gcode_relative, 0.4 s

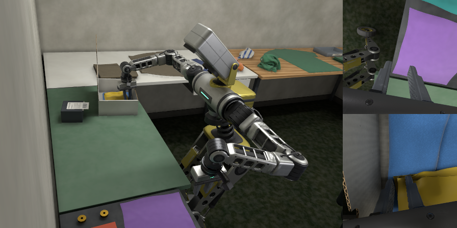R 333 -530 37, -9 2 -100, 99 11 -9, 21. L 329 423 164, 0 -17 -99, 100 -1 0, 31. Base. Camera 790 1038 895, -38 -78 -50, -92 38 11

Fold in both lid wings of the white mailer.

T1 G91 G1 X-6.8 Y-0.1 Z3.9
